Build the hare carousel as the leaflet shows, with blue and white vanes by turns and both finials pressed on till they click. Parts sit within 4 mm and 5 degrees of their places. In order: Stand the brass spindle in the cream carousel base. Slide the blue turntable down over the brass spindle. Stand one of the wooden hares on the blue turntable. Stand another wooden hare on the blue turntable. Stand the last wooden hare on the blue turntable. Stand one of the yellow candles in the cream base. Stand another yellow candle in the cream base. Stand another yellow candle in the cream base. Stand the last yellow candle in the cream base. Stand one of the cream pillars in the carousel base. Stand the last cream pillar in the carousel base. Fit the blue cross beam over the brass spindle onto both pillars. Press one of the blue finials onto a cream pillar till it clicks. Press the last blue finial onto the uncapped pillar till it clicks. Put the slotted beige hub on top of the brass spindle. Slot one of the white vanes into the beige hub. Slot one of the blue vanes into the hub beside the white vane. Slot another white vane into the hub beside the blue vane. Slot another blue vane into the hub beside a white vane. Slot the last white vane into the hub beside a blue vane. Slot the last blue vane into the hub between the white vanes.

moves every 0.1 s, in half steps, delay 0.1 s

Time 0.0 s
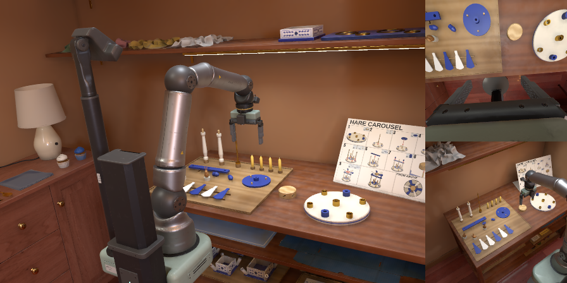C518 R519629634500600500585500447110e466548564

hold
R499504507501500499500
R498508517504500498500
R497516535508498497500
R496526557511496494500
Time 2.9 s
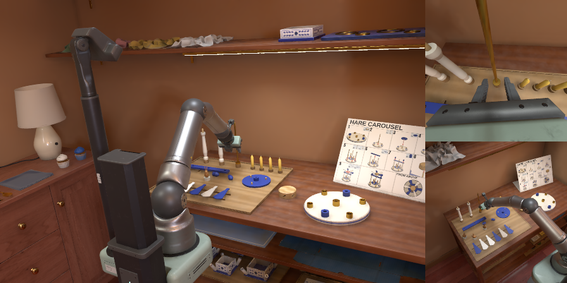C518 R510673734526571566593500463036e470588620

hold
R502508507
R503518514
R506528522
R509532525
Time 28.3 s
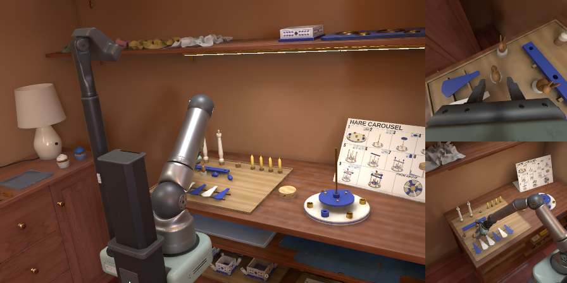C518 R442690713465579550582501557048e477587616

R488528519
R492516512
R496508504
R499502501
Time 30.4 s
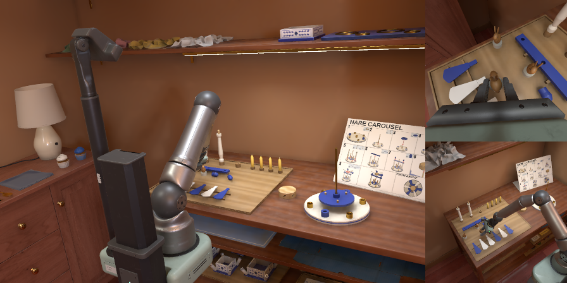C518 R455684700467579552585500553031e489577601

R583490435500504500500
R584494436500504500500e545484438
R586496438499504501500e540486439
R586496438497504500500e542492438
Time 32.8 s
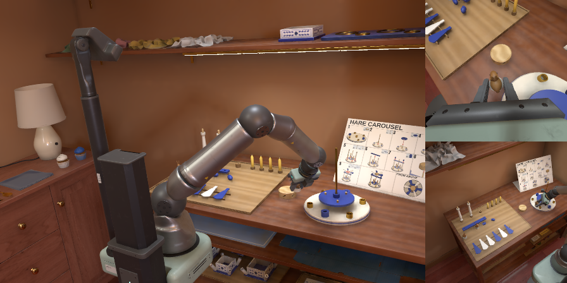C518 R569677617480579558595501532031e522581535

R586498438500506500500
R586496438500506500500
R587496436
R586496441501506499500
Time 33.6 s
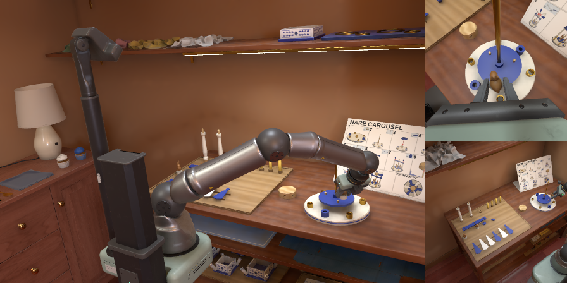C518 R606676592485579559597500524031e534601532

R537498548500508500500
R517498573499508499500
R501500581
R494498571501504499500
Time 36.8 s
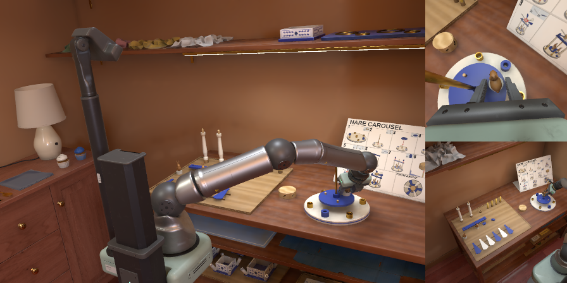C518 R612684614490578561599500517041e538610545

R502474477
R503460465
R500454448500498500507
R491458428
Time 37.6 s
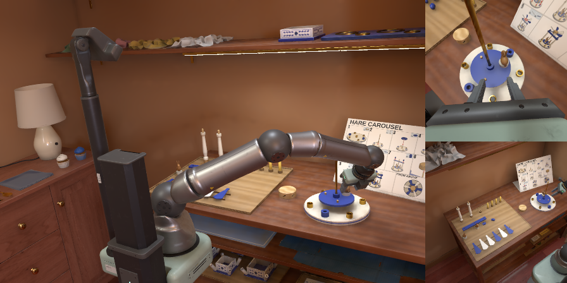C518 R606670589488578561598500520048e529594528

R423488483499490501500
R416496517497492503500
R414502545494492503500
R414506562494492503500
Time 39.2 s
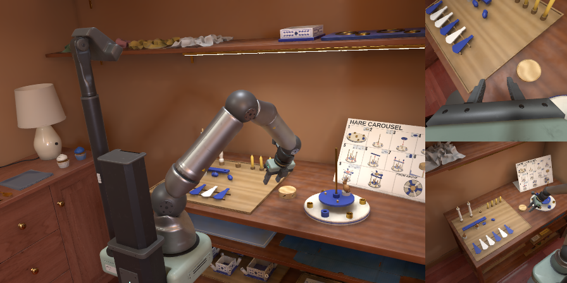C518 R536673634470584546591510541048e511569551

R422508572501496501500
R422508572503496500500
R423506573504496501500
R424506572506498503500
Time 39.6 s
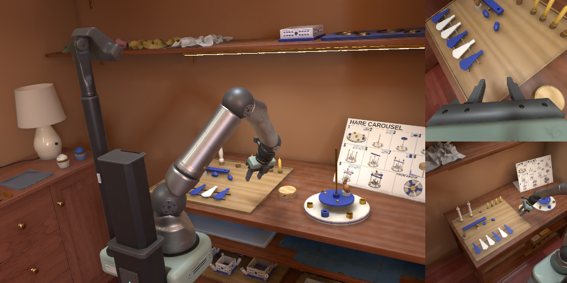C518 R519675650468583546589510544048e509569560

R422506572507498501500
R422506572506498500500
R423506573507498501500
R425506575508500500500
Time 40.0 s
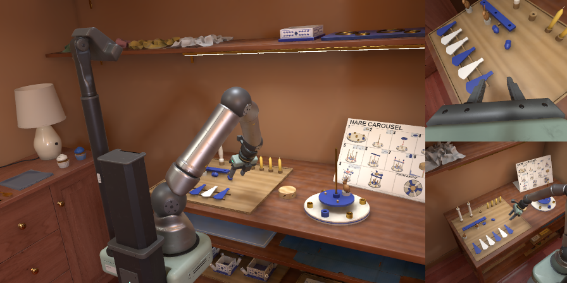C518 R501676666466580549589509546048e508571571

R423506573508500500500
R422506575508498500500
R426506573511500500500
R423506573511500500500
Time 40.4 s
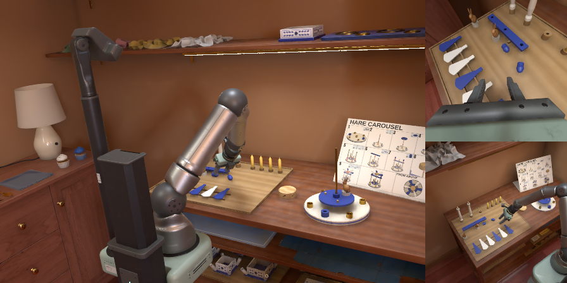C518 R485678683466577554588506547048e506575583

R423504573508500500500
R423506573508498500500
R423506573508498500500
R423506573508498500500
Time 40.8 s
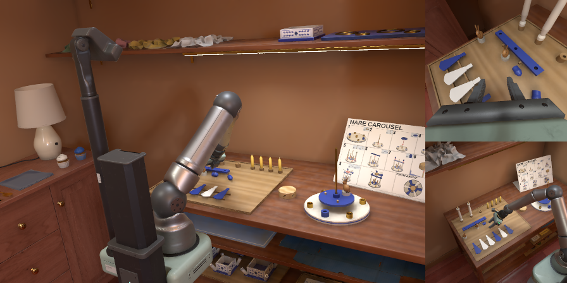C518 R468679699465573559588503548048e499580597

R422504572508498500500
R426506570
R430506566503498500500
R440504556503498500500
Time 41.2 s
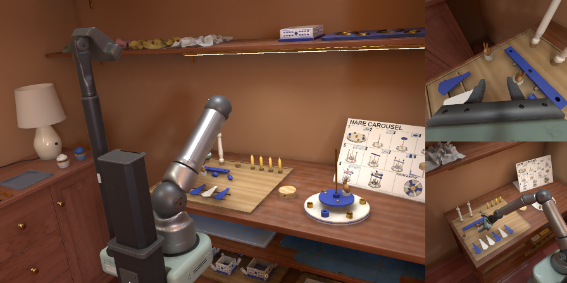C518 R451680715464571561587501549048e488586610

R456504541503498500500
R470502529
R484500518
R493500507
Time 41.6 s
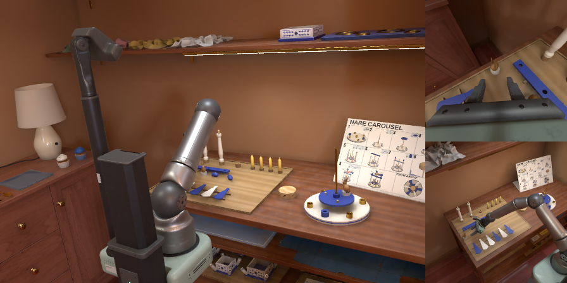C518 R442681723464570562586500551048e482588616

R497502503
hold
hold
hold
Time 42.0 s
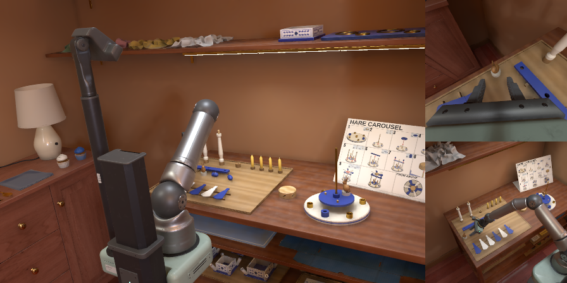C518 R441681724464570562586500550048e482589616

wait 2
R499498499499502499500
R497496500497506497500
R490494502493512496500
R490492502489518495500e412464506
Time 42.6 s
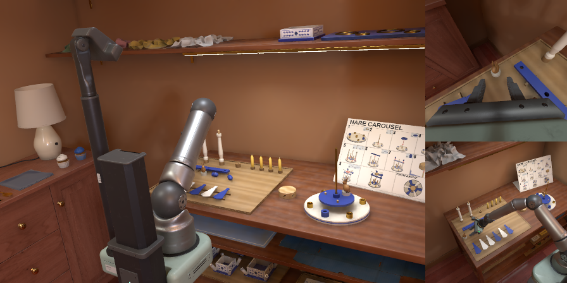C518 R440681724468572561589500546048e476586616

R487490502489520495500e404466503
R490490502490518496500
R494492503493514496500
R496494502496508496500
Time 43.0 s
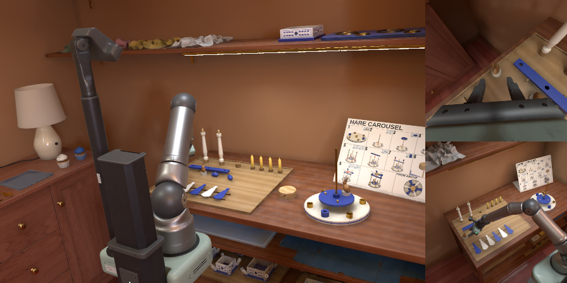C518 R438679725478577559594500534048e459580617

R497498500497504497500
hold
hold
hold
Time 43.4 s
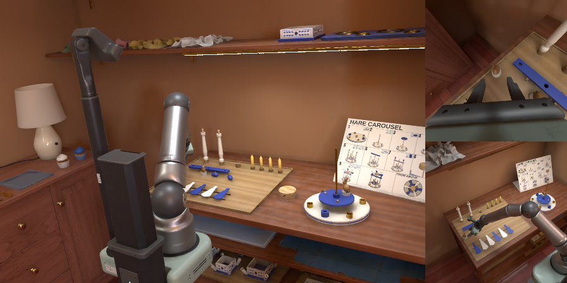C518 R438678725480578559595500533048e456580617

R500500500
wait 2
R499506504
R496514510
R494526519497502500500
R491534527
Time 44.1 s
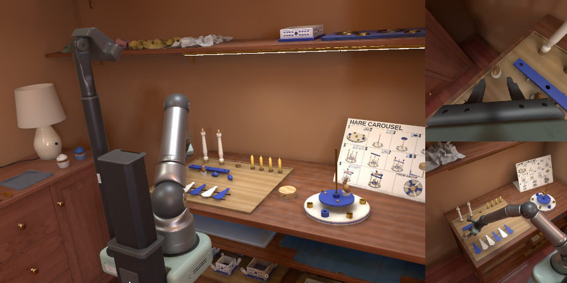C518 R437681727480579558595500532048e454583619

R488540530
R491538527
R491532524
R494528521
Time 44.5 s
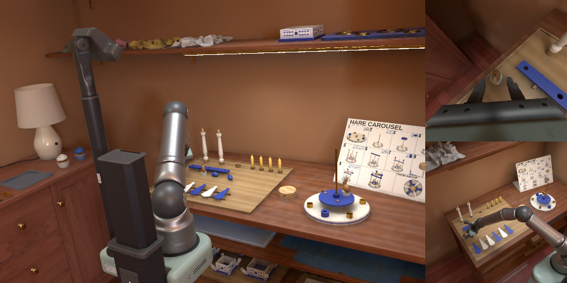C518 R435689733480579558595500532048e452591625

R495524517
R495520514
R496512510
R499506504
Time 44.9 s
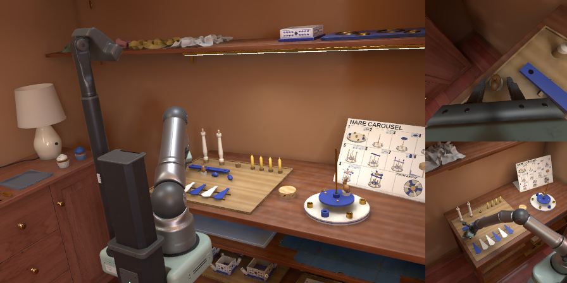C518 R434694736480579558595500532048e451596628

hold
hold
R500500500500500500460
R500500500500500500460
R500500500500500500460
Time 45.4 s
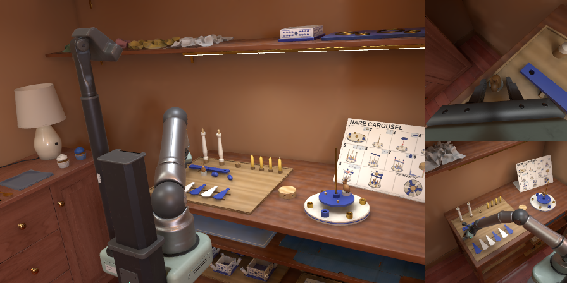C518 R434694736480579558595500532031e451596628

R500500500500500500490
R500500500500500500490
R500500500500500500490
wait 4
R500490500
R501480496
R505478489
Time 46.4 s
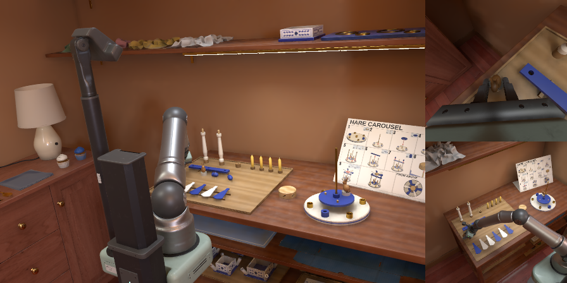C518 R434692736480579558595500532031e451595627

R509482478500504500500
R520476464499508499500
R531470447496510499500
R549468433493512499500
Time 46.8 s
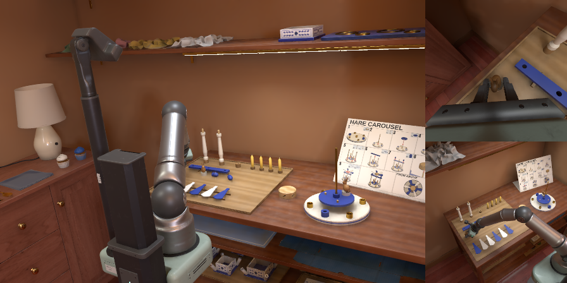C518 R438686728484580558596500527031e452586621

R564472426491514497500
R575478425489516498500
R584486428484518496500
R590492431481518494500
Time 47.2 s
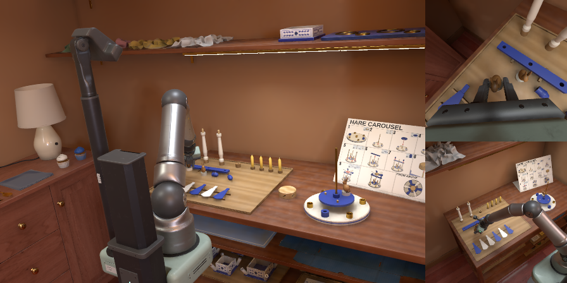C518 R454681712492584553599500515031e454574612

R590496433481518494500e484474476
R591498435481518494500
R591500435480518492500
R594498435481518491500
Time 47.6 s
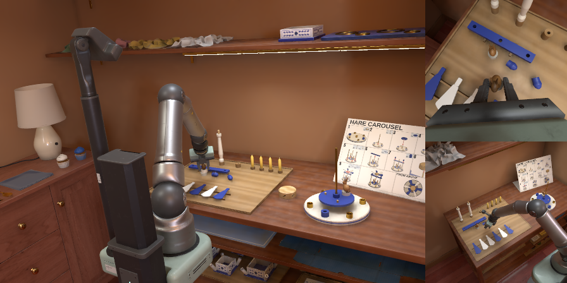C518 R474681697503591541600496502031e452569607

R591498435483518489500
R593498436484518491500
R591496438486516492500
R591496435490514493500
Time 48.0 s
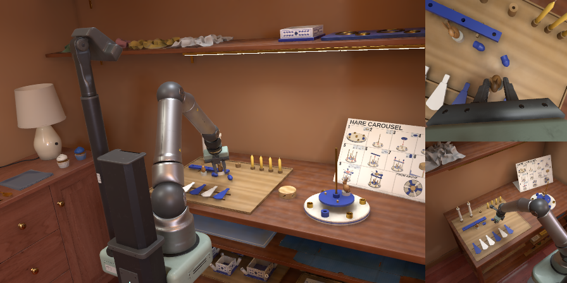C518 R494680683514595530599489490031e453567605

R590496436493514493500
R590496439497514494500
R590496439500512494500
R591494438503512494500e533490479
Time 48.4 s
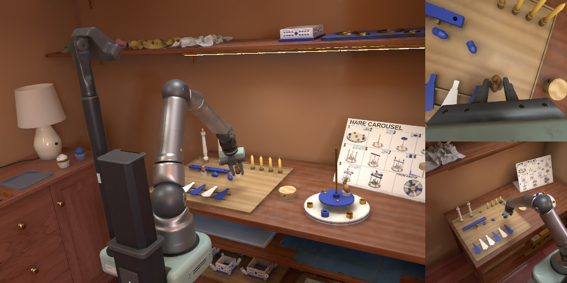C518 R514679670520595525597484481031e460564601

R589496441507512496500e540490475
R587494442511510497500e554488466
R589494441513508498500
R587494442514508500500
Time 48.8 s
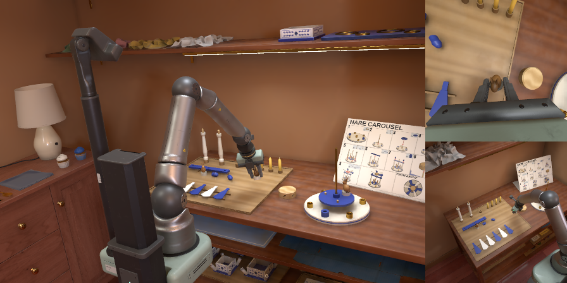C518 R534678656525592530595484472031e471562593

R589494443518508501500
R589494443520508502500
R589494443520508502500
R586492443520508502500
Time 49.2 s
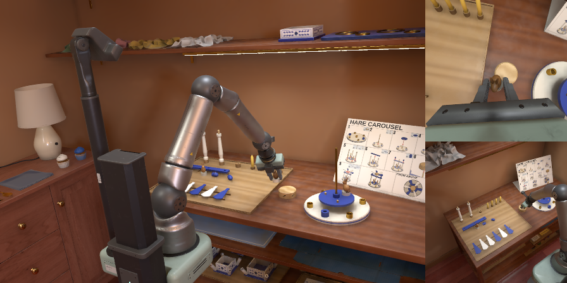C518 R553677644526587541593489464031e490561578

R589492441520510502500
R590494442519510504500
R590494442516508504500
R589494441513510501500e545522446
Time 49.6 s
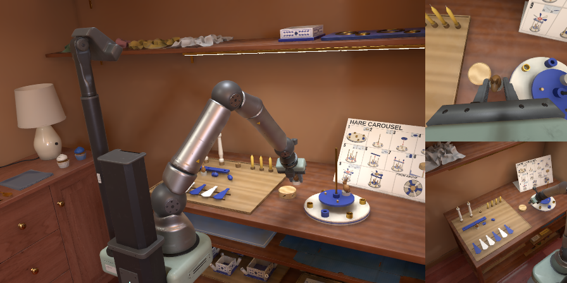C518 R572675631527582550590496457031e505565560

R584494442510510501500
R575496449507510501500
R562498457504508501500
R543498469503506500500
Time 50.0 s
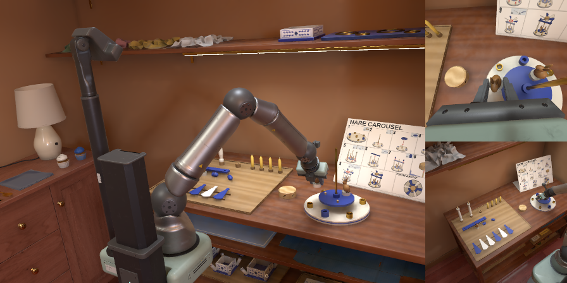C518 R589674620530579553587500451031e511570554

R526498481500504500500
R515498490
R507500496500502500500
hold
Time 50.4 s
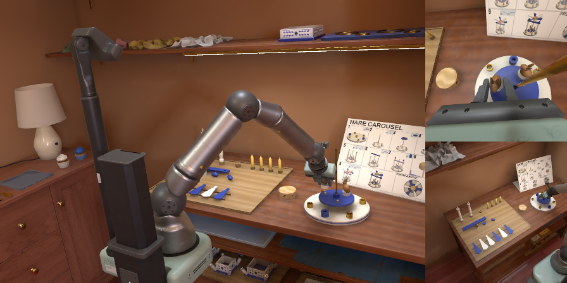C518 R593674617531579553586500449031e513571553

hold
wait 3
R500508500
R500516500500498500500
R500524500
